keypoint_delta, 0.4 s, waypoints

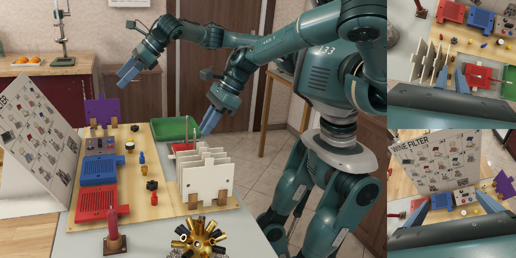R -210 252 911, -69 70 -16, -23 0 97, 110. L 39 346 764, -46 88 -11, -24 0 97, 18. Base. Camera 522, 1 41 91, 100 -2 0

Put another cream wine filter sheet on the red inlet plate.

R501502500498497500498497500 L494506482495498499495497499 B500500500
